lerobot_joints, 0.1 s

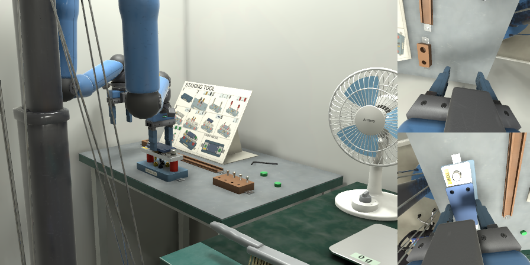R joints -47 -5 104 0 -99 -43, 304 23 99, 0 0 -100, 100 0 0, 54. L joints 24 -14 120 0 -106 -114, 324 321 142, 0 0 -100, -100 0 0, 63. Torso joints 809. Base. Camera -602 -1268 511, 62 75 -23, 77 -64 0
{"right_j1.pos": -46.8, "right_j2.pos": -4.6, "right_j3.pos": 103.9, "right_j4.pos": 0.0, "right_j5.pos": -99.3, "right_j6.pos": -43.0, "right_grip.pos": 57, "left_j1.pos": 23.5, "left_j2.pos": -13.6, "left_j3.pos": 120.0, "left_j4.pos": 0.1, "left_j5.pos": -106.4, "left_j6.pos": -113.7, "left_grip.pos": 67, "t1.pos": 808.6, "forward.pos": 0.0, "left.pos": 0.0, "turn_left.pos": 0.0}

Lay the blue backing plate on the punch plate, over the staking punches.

{"right_j1.pos": -46.7, "right_j2.pos": -4.6, "right_j3.pos": 103.8, "right_j4.pos": 0.0, "right_j5.pos": -99.3, "right_j6.pos": -43.0, "right_grip.pos": 73, "left_j1.pos": 23.5, "left_j2.pos": -13.6, "left_j3.pos": 119.9, "left_j4.pos": 0.1, "left_j5.pos": -106.4, "left_j6.pos": -113.7, "left_grip.pos": 67, "t1.pos": 808.5, "forward.pos": -0.1, "left.pos": 0.1, "turn_left.pos": 0.0}
